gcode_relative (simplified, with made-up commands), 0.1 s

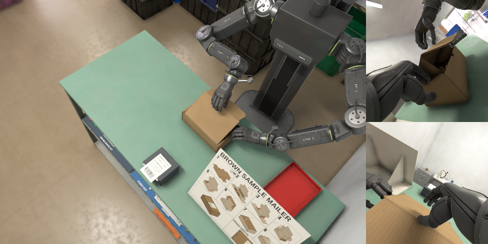R 523 -97 962, 34 24 -91, 94 -8 33, 31, tips 12 18 104, 18 62 105, 3 61 105, -11 62 102, -23 64 92. L 550 22 877, 20 -55 -81, -27 76 -59, 27, tips 13 -20 104, 18 -60 106, 3 -59 105, -11 -59 102, -23 -61 92. Base. Camera 1203 162 2084, -40 -27 -88, -63 78 4

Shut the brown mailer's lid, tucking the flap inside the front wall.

T1 G91 G1 X-3.0 Y0.2 Z3.2 A1.1 B2.9 C0.1 S40.7
T1 M100 (thumb) 0.1 -2.0 0.0
T1 M100 (index) 0.0 1.8 0.0
T1 M100 (middle) 0.0 1.1 0.0
T1 M100 (ring) 0.0 1.0 0.0
T1 M100 (little) 0.0 1.1 0.0
T2 G91 G1 X0.0 Y0.0 Z0.0 A0.0 B0.0 C0.0 S12.1
